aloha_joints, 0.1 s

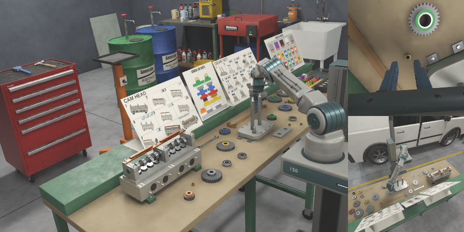R joints 115 69 -29 52 30 66 -117, -352 -552 63, 1 0 -100, 39 92 1, 27. Torso joints 569. Base. Camera 1350 481 906, -64 -66 -40, -69 72 -9
[2.008, 1.208, -0.512, 0.899, 0.531, 1.150, -2.049, 0.24, 0.569, 0.000, 0.000, 0.000]

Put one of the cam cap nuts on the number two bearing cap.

[2.009, 1.217, -0.509, 0.899, 0.533, 1.135, -2.049, 0.24, 0.569, 0.000, 0.000, 0.001]
